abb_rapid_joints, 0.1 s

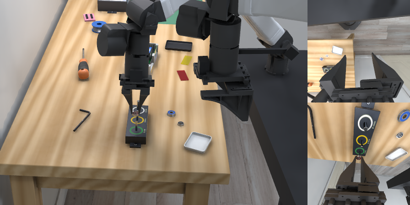R joints 27 44 66 59 72 -59, 482 -69 76, 3 36 -93, -100 5 -1, 15. L joints 35 11 85 87 90 35, 269 123 212, -4 3 -100, -1 100 3, 75. Camera 516 1001 791, -6 -84 -54, -100 5 3
T_ROB_R: MoveAbsJ [26.7,44.1,65.6,59.0,72.1,-58.5], vmax, fine, tool0;
T_ROB_R: g_MoveTo 14.7;
T_ROB_L: MoveAbsJ [35.0,11.1,84.6,87.2,90.3,35.5], vmax, fine, tool0;
T_ROB_L: g_MoveTo 75.0;

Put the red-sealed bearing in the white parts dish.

T_ROB_R: MoveAbsJ [26.7,44.1,65.4,59.8,72.0,-58.4], vmax, fine, tool0;
T_ROB_R: g_MoveTo 4.7;
